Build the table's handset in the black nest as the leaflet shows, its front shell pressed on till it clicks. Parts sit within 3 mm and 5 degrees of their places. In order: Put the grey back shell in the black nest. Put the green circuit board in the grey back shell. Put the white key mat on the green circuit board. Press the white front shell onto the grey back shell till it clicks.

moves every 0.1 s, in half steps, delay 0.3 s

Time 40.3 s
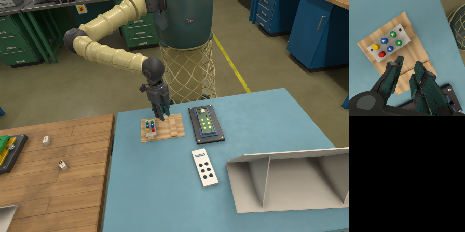C544 R466662423500600500571500570025e371599494

R471500496500544500500
R485500496500526500500
R495498498501512502500
hold
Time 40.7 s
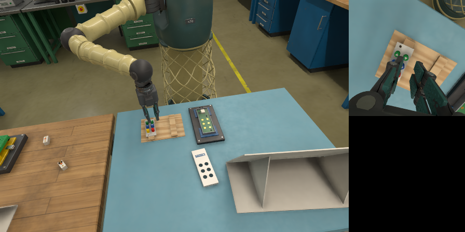C544 R456662421500600500597500525025e365599498

R501500502500500500500
hold
R500500500500500500531
R496508500
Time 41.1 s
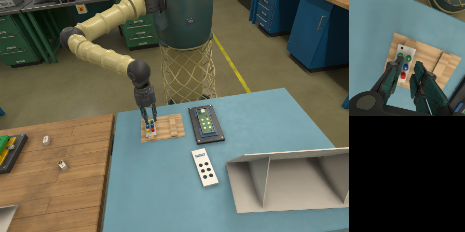C544 R455662420500600500599500516025e364599499

R491520500
R488534499e496518506
R489544501e498524505
R494540501
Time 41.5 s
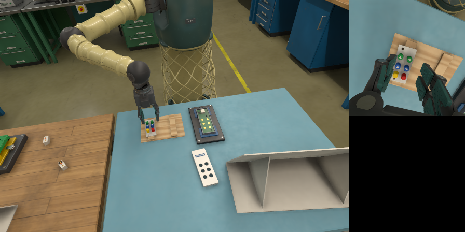C544 R454664420500600500599500516056e364599499

R498524501
hold
hold
hold
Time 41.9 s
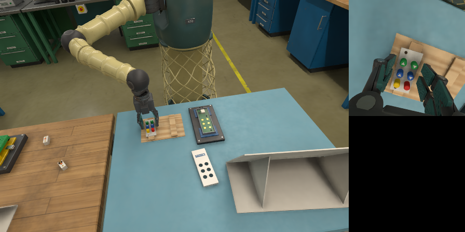C544 R452672420500600500599500516056e363602500

R500500500
R502500499500498500460
R503500501500498500460
R501498502500500500460
R500498500500500500463
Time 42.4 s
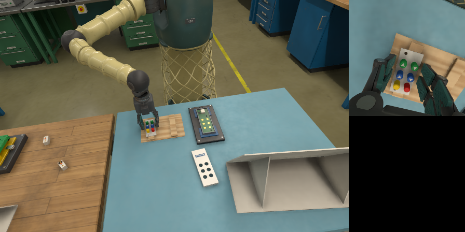C544 R452673420500600500599500517056e363603501

hold
R503490501
R503476501
R507462501
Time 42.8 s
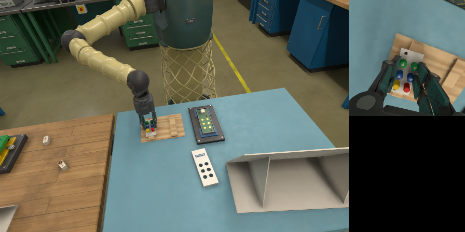C544 R452673420500600500598500517036e363603501

R513454500e506488493
R517460499e507494492
R516476501
R510488502
